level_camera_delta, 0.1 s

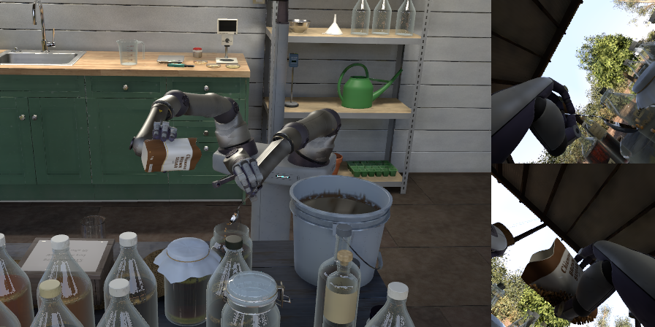R -204 536 1507, 6 11 -99, 15 -98 -10, 78, tips 18 1 137, 27 97 139, 5 93 138, -16 96 134. L 39 601 1363, 36 43 -83, 18 84 51, 0, tips 18 -41 112, 24 -58 113, 5 -37 101, -11 -28 77. Camera 856, 1 35 94, 100 -3 0

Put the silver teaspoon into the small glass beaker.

R500500500500500500484t499517500i500496500m500492499r500499500 L491495497500504486500t500500499i500501499m500499503r500500501
